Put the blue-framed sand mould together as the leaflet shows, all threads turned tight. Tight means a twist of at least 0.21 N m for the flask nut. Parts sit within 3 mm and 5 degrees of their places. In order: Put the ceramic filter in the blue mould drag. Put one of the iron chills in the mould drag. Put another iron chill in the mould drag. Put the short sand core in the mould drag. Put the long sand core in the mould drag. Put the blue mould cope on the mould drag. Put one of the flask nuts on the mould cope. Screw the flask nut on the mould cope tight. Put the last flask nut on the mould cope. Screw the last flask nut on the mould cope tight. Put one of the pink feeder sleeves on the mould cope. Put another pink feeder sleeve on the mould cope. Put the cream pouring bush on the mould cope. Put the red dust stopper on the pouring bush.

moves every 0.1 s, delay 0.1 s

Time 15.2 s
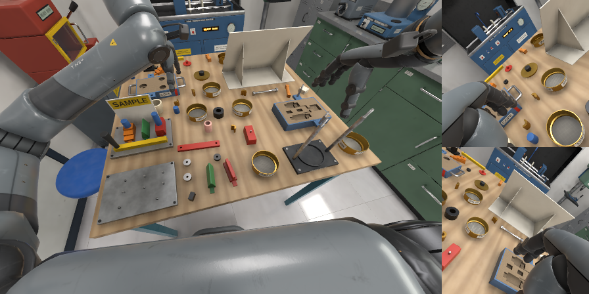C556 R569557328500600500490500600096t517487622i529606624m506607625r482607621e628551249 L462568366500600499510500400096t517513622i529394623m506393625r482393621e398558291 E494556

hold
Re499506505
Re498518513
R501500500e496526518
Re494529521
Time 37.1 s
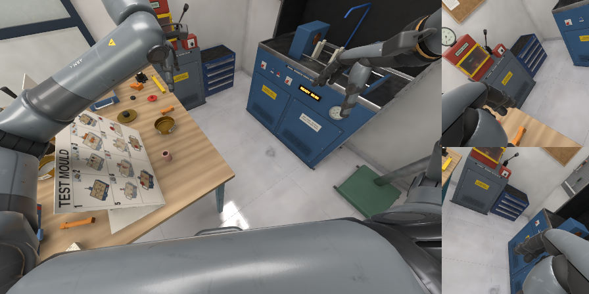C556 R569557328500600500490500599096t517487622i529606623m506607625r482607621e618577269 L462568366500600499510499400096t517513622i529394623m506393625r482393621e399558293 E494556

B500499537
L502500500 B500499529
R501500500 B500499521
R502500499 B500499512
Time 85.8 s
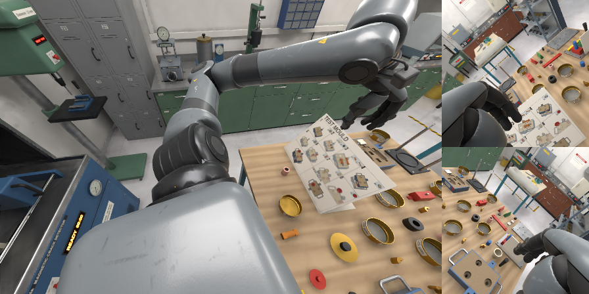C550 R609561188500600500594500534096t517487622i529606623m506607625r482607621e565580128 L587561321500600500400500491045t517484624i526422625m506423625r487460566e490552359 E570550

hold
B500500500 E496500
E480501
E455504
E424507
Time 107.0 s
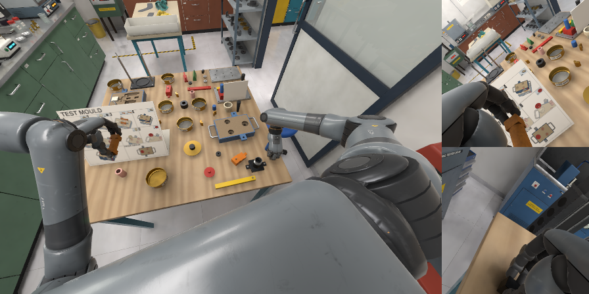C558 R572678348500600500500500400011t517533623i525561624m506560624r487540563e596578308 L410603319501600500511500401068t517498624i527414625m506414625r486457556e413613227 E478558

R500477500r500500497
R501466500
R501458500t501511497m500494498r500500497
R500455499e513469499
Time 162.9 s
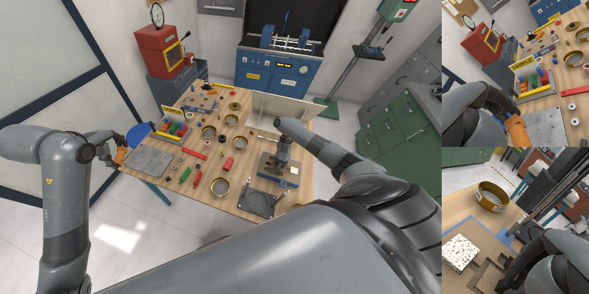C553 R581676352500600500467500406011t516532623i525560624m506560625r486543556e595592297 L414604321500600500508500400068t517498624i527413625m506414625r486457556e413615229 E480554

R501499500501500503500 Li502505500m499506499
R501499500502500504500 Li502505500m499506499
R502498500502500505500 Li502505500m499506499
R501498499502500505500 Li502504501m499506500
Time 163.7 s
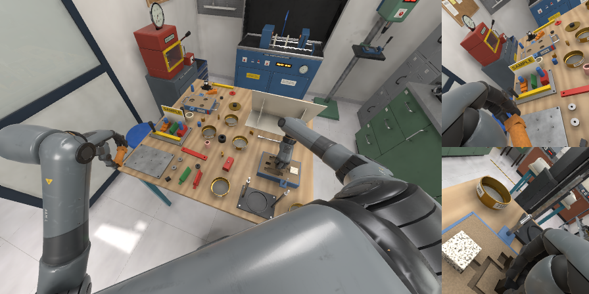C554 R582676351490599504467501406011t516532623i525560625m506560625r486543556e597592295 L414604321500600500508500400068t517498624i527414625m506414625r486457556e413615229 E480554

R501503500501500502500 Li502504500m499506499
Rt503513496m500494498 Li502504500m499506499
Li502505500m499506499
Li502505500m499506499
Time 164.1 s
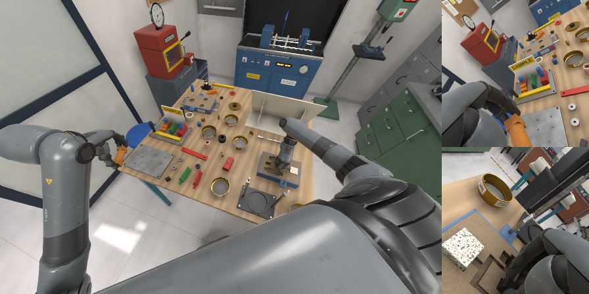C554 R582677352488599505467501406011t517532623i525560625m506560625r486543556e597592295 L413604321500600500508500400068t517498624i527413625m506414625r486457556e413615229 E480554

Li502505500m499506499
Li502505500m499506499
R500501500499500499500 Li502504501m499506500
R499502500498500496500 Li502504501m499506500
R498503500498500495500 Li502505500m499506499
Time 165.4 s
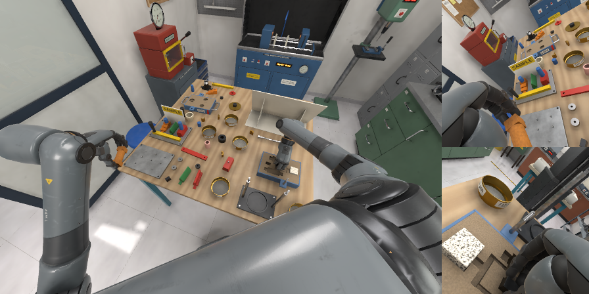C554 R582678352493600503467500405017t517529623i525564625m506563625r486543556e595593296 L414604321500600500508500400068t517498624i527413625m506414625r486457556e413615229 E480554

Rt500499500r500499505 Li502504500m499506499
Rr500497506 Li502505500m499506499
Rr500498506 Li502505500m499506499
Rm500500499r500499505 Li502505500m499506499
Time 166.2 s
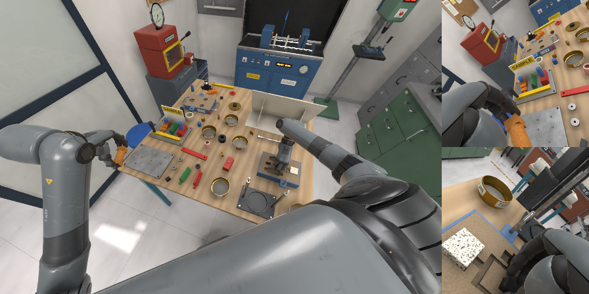C554 R582678352493600503467500405021t517528623i525566625m506566624r487540566e595593296 L413604321500600500508500400068t517498624i527413625m506414625r486457556e413615229 E480554

R500494500 Li502505500m499506499
R500484500 Li502505500m499506499
R492477499500503500500t500495500i500505500m500505500 Li502504500m499506499
R477478496499509500500 Li502504500m499506499
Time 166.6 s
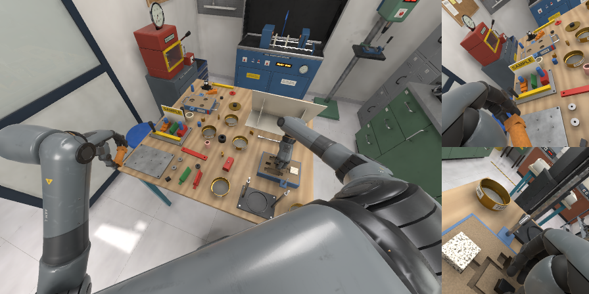C554 R581674352494600503467501406021t517528623i525566625m506566624r487540566e597591295 L414604321500600500508500400068t517498624i527413625m506414625r486457556e413615229 E480554

R463483495499515500500 Li502504500m499506499
R452492495499519500500 Li502505500m499506499
R446498495499521500500 Li502505500m499506499
R444500495498522500500 Li502505501m499506500
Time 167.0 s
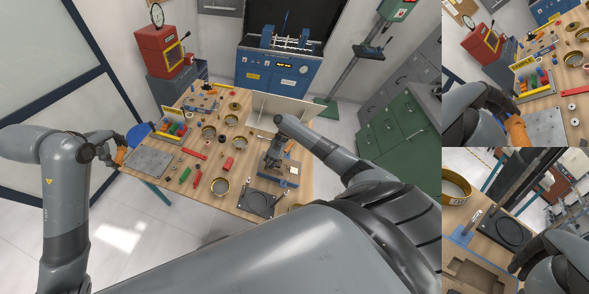C554 R561668350495600504442500418031t517523623i526571625m506571624r487540566e598594290 L413604321500600500508500400068t517498624i527413625m506414624r486457556e413615229 E480554

R445500494498522501500 Li502504501m499506500
R445500494499522501500 Li502505500m499506500
R445500494499522500500 Li502505499m499506499
R445500494499522500500 Li502505500m499506499
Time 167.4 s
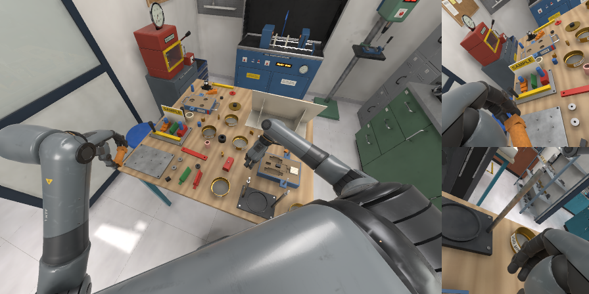C554 R540668347496600503421499438031t517523623i526571625m506571624r487540566e595599287 L413604321500600500508500400068t517498624i527413625m506414625r486457556e413615229 E480554

R445500494499522501500 Li502504500m499506499
R446500494499522501500 Li502504500m499506499
R446500494500522500500 Li502505500m499506499
R445500495500522500500 Li502505500m499506499
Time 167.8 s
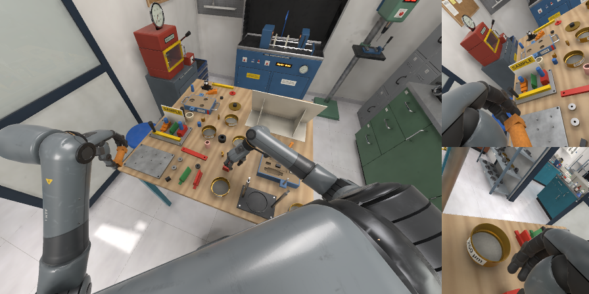C554 R513668345498600503404498471031t517523623i526571625m506571624r487540566e587607283 L414604321500600500508500400068t517498624i527413625m506414625r486457556e413615229 E480554

R445500495499522500500 Li502505500m499506499
R445500494499522500500 Li502504500m499506499
R445501494500521500500 Li502504500m499506499
R445501495500521500500 Li502504501m499506500
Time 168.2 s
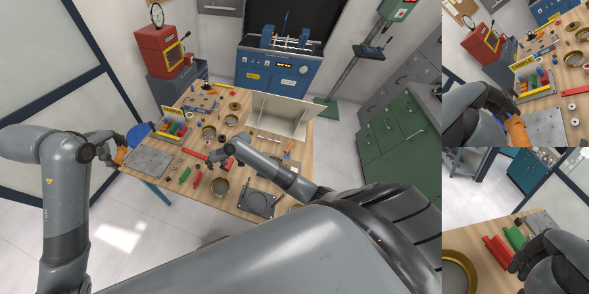C554 R489668342498600502400498504031t517523623i526571625m506571624r487540566e575615280 L414604321500600500508500400068t517498624i527413625m506414624r486457556e413615229 E480554

R445501495499522500500e456516487 Li502505501m499506500
R445501495499522499500e451514485 Li502505500m499506499
R445501494500522499500e455509491 Li502505499m499506499
R444502494500522499500e462502503 Li502504500m499506500
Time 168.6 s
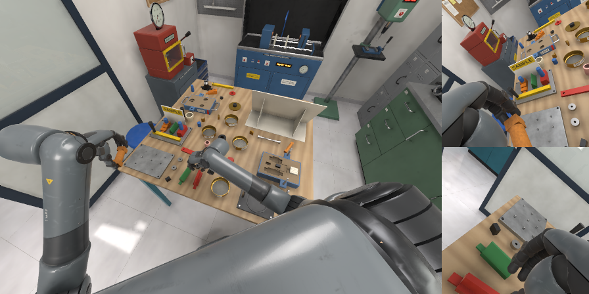C554 R468668341499600501405499532031t517523623i526571625m506571624r487540566e561620276 L413604321500600500508500400068t517498624i527414625m506414625r486457556e413615229 E480554

R445502494500522499500e465497511 Li502504500m499506499
R445501495499522499500e462493515 Li502505500m499506499
R446501495499521500500e460490517 Li502505500m499506499
R446501494500521500500e458486519 Li502504500m499506499
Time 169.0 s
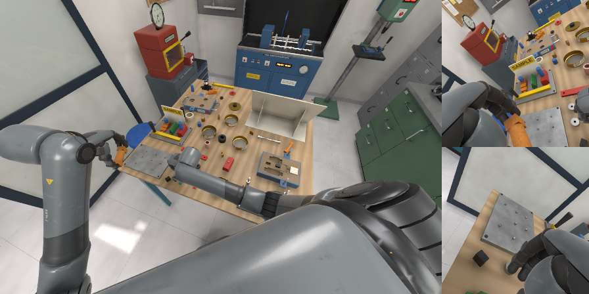C554 R443668338500600499421500561031t517523623i526571625m506571624r487540566e544619280 L413605321500600500508500400068t517498624i527413625m506414625r486457556e413615229 E480554

R457506495500517499500e464485517 Li502504500m499506499
R475513497500510500500e477488513 Li502504500m499506499
R490514499500505500500e490493508 Li502505501m499506500
Re497497504 Li502505501m499506500
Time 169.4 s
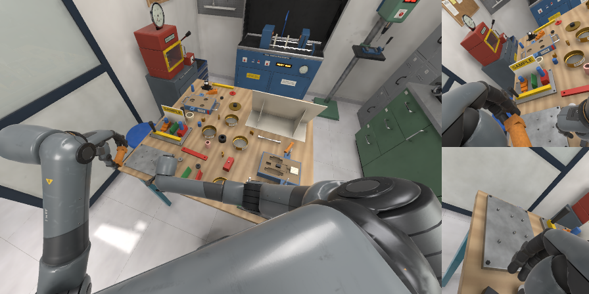C553 R428672336500600500435501576031t517523623i526571625m506571624r487540566e529612288 L414605321500600500508500400068t517498624i527413625m506414625r486457556e414615229 E480554

Li502505500m499506499
Li502505499m499506499
Li502504500m499506500
R499505500 Li502504500m499506499
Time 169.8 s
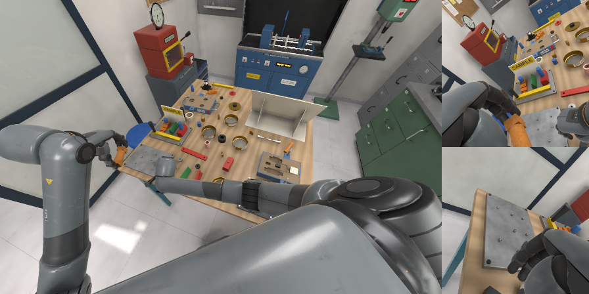C554 R428673336500600500436500577031t517523623i526571625m506571624r487540566e528612288 L413604321500600500508500400068t517498624i527413624m506414625r486457556e413615229 E480554

R499514500e499496506 Li502504500m499506499
R499521500e497495508 Li502505500m499506499
R499526501501499500500e494494508 Li502505500m499506499
R498526500e492493507 Li502505500m499506499
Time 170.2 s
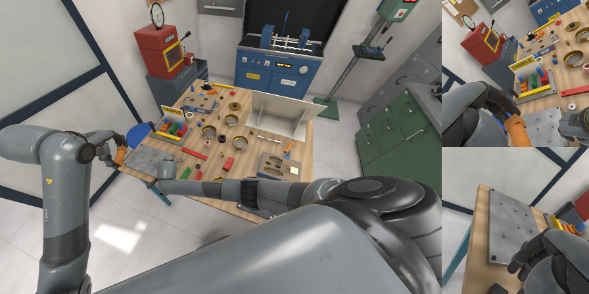C554 R427681337500600500435500576031t517523623i526571625m506571624r487540566e526610290 L413604321500600500508500400068t517498624i527413625m506414625r486457556e413615229 E480554

R499522500e493493507 Li502505500m499506499
R500514500e495495504 Li502504501m499506500
R500506500e498498502 Li502504501m499506500
R500501500e500499501 Li502505500m499506499
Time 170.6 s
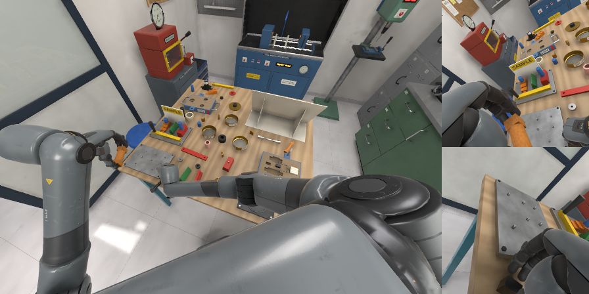C554 R427688337500600501435500576031t517523623i526571625m506571624r487540566e524608292 L414605321500600500508500400068t517498624i527413625m506413625r486457556e414615229 E480554

Li502505500m499507499
Li502505500m499506500
Rt500505500i499494499m500496500 Li502504500m499506500
Li502504500m499506499
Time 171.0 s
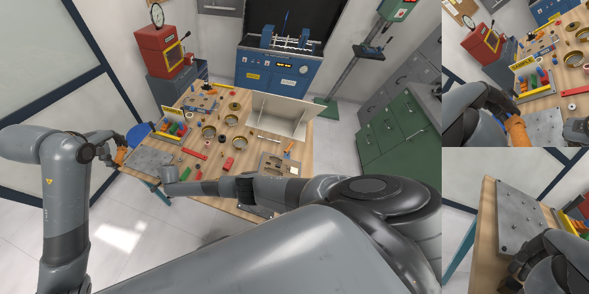C554 R427688337500600500435500576029t517524623i526569625m506570624r487540566e524608293 L414604321500600500508500400068t517498624i527413625m506414625r486457556e413615229 E480554

Ri499495500m500496500 Li502505500m499506499
Rt500504500i500496500m500496500 Li502505500m499506499
Ri500496500m500496500 Li502505500m499506499
Rt500503500i500495500m500496500 Li502504500m499506499
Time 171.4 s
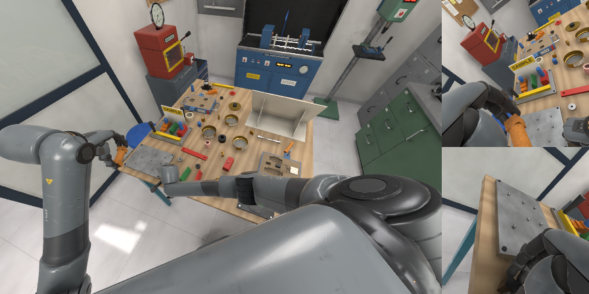C554 R427688337500600500435500576017t517530623i525563624m506564624r487540566e524608293 L414604321500600500508500400068t517498624i527414625m506414625r486457556e413615229 E480554

Rt500504500i500496500m500496500 Li502504500m499506499
Ri500495500m500496500 Li502504500m499506499
Rt500499500i500501500m500495500 Li502505500m499506499
Rt500503499i500499499m500499499 Li502505500m499506499
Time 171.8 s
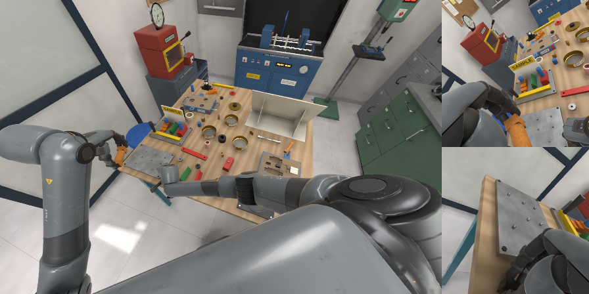C554 R427688337500600500435500576013t517530624i525560625m506561625r487540566e524608293 L414604321500600500508500400068t517498624i527413625m506414625r486457556e413615229 E480554

Rt501508498i500497499m500499499r500501499 Li502504500m499506499
Rt501513496i500494498m500498498r500500497 Li502504500m499506499
R500494500t501513496m500496498 Li502504500m499506499
R500484500i499493498m500495498r500500497 Li502505500m499506499
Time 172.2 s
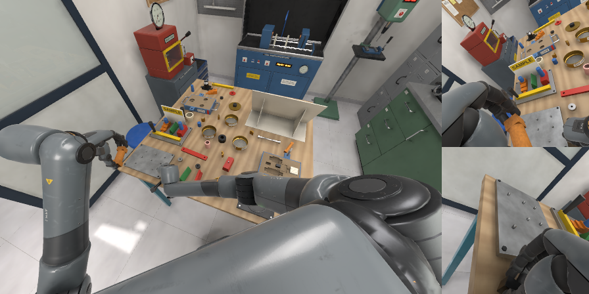C554 R427687337500600500435500576012t517532623i525560625m506561624r487540564e524608293 L414604321500600500508500400068t517498624i527413625m506414624r486457556e413615229 E480554

R502471500t501510497r500500497 Li502505500m499506500
R506459501500501500500r500500497 Li502504500m499506500
R516457503500504500500r500500497 Li502504500m499506499
R530462504500507500500 Li502504500m499506499
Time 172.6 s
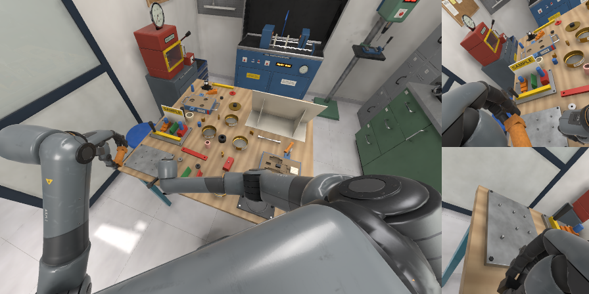C554 R430671337500600501437499578011t517532623i525560625m506561624r487540560e533609296 L414605321500600500508500400068t517498624i527413625m506414625r486457556e414615229 E480554

R542474506500509500500t501511497r500501497e540506503 Li502505500m499506499
R549487507500511500500e542506499 Li502505500m499506499
R553496508500512500500e542506494 Li502505500m499506499
R554500508499512499500r500501499 Li502504500m499506499
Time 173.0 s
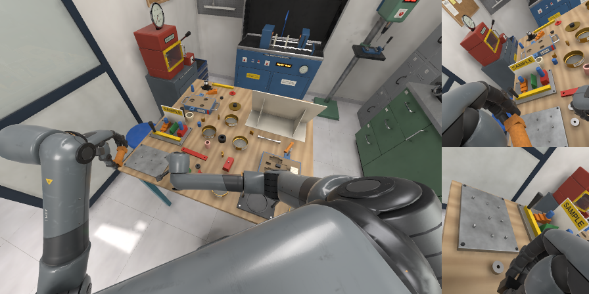C554 R450664340499600501450499586011t517532623i525560625m506561624r487541558e551612295 L413605321500600500508500400068t517498624i527414625m506414624r486457556e413615229 E480554

R554501508500512499500 Li502504501m499506500
R554501507500512499500 Li502504501m498506500
R554501507500512499500e538499487 Li502505500m498506499
R554500508500512500500e537496487 Li502505500m498507500
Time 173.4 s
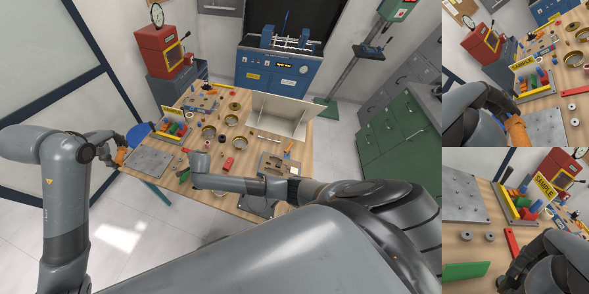C554 R473664343500600501466499594011t517532623i525560625m506561624r487542557e568613290 L414605321500600500508500400068t517498624i527413625m506413625r486457556e414615229 E480554

R553500508500512500500e535495486 Li502505500m498506500
R553501507500512499500e533493485 Li502504500m498506500
R552501507500512499500e531492485 Li502504500m498506499
R553500507500512500500e531490484 Li502505500m498506499
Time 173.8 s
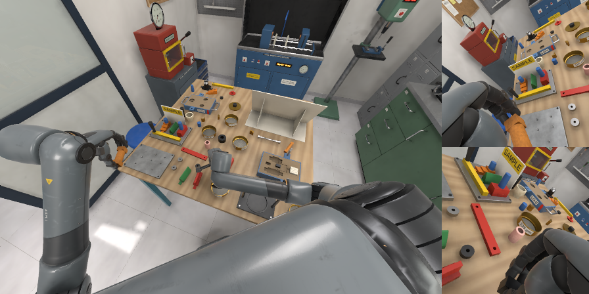C554 R496665346499600501483499599011t517532623i525560625m506561624r487542557e583610283 L413604321500600500508500400068t517498624i527413625m506414625r486457556e413615229 E480554

R553500507500512500500e529489484 Li502505500m498506499
R553500508500512499500e527487484 Li502505500m498506499
R553500508500512499500e525486485 Li502504500m498506499
R553500507500512500500e524486485 Li502504500m498506499
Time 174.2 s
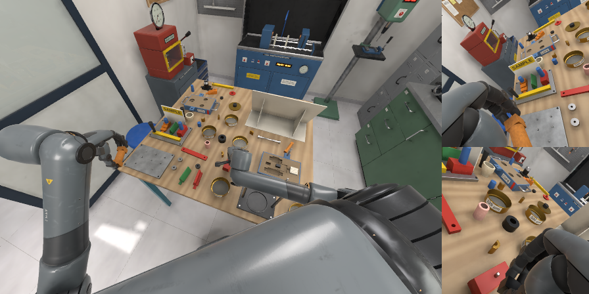C554 R520665350500600501501499600011t517532623i525560625m506561624r487542557e595604276 L413605321500600500508500400068t517498624i527413625m506414625r486457556e413615229 E480554

R552500507500512500500e523485485 Li502504500m498506499
R552499507500512499500e520484486 Li502505500m498506499
R552499507500512499500e519484486 Li502505500m498506499
R553500507500512500500e517485487 Li502504500m498506499
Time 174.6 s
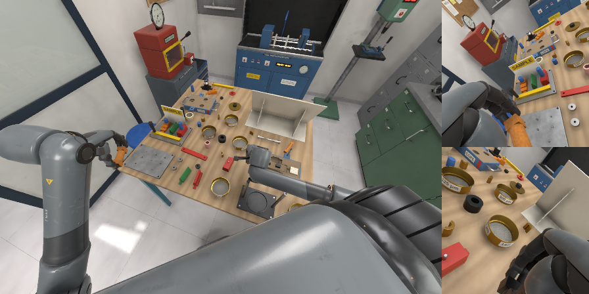C554 R542665353499600500520500598011t517532623i525560625m506561624r487542557e605598269 L413605321500600500508500400068t517498624i527413625m506414625r486457556e413615229 E480554

R552502507500512500500e515486488 Li502504500m498506499
R549504507500511500500e511488489 Li502504500m498506499
R537510505500508499500e505494493 Li502505500m498506499
R519517502500504499500 Li502505500m498506499
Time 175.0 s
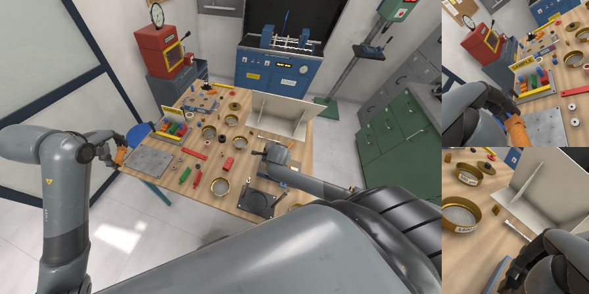C554 R563667356499600500535500594011t517532623i525560625m506561624r487542557e610593265 L413604321500600500508500400068t517498624i527413625m506414625r486457556e413615229 E480554

R505516501 Li502504500m498506499
R500508500 Li502504500m498506499
Li502504500m498506499
Li502505501m498506500
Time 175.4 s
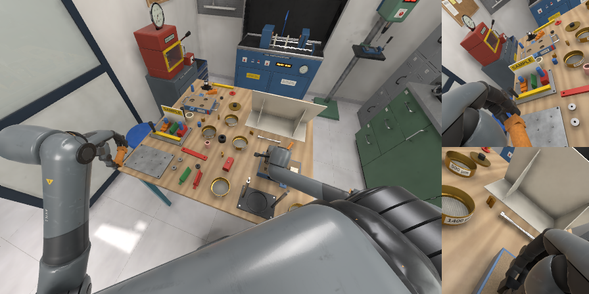C554 R564672356500600500535500593011t517532623i525560625m506561624r487542557e609594264 L414605321500600500508500400068t517498624i527413625m506414624r486457556e414615229 E480554

R500500500 Li502505500m498506500
R503503500500501500500 Li502505500m498506500
R507507500500502500500 Li502505500m498506500
R508509501 Li502504500m498506499
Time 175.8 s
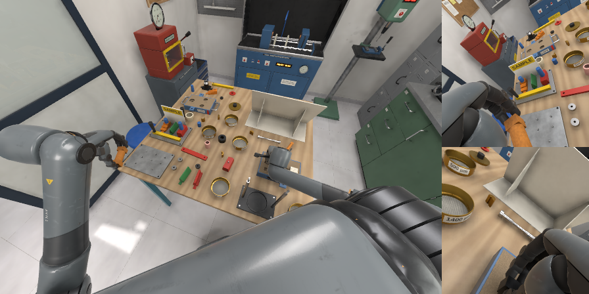C554 R566673356500600500537500593011t517532623i525560625m506561624r487542557e608595264 L413605321500600500508500400068t517498624i527413625m506414625r486457556e413615229 E480554

R506508501500501500500 Li502504500m498506499
R504507501 Li502505500m498506499
R503505502 Li502505500m498506499
R502504502 Li502505500m498506499
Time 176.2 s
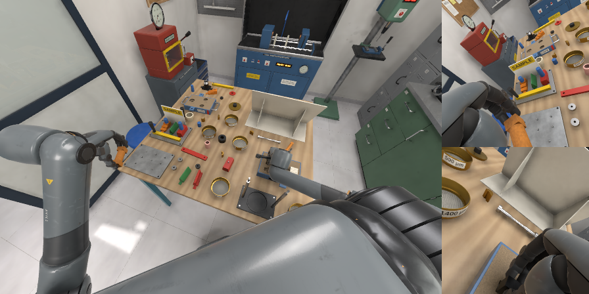C554 R568676357500600500538500593011t517532623i525560625m506561624r487542557e608596264 L413605321500600500508500400068t517498624i527413625m506414625r486457556e413615229 E480554

R502503501t502511497r500501499 Li502504500m498506499
R501503500 Li502504500m498506499
R500503500 Li502504500m498506499
Li502505500m498506499
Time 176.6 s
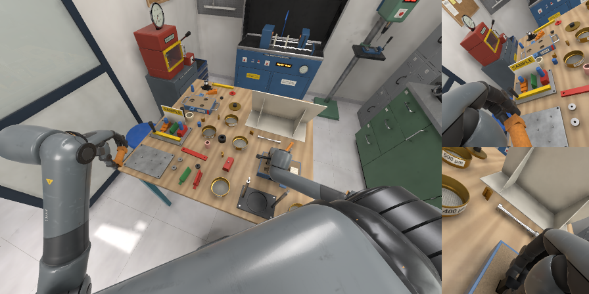C554 R568678357500600500538500593011t517532623i525560625m506561624r486543556e607596264 L414605321500600500508500400068t517498624i527413625m506414625r486457556e413615229 E480554

Li502505500m498506499
Li502504500m498506499
Li502504500m498506499
Lt501489501i502504501m498506500
R500501499 Li502505501m498506500
R500503499 Li502505500m498506500
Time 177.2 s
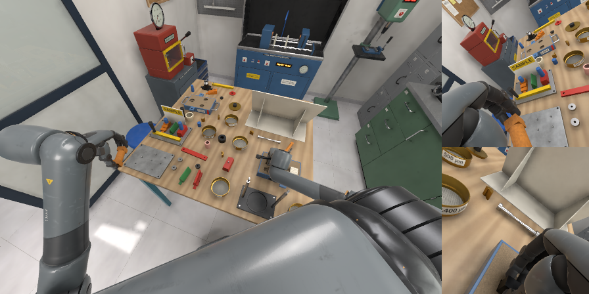C554 R568678357500600500538500593011t517532623i525560625m506561624r486543556e607596264 L413605321500600500508500400068t517497624i527413625m506413625r486457556e413615229 E480554

R499504499t501505499i500496499m500498499 Li502505499m498507499
R499502500t499500500i500499500m500499500 Li502505499m498507499
Rt500499500i500501500m500501500 Li502504500m498506499
Rt500499500i500502500m500502500 Li502504500m498506499
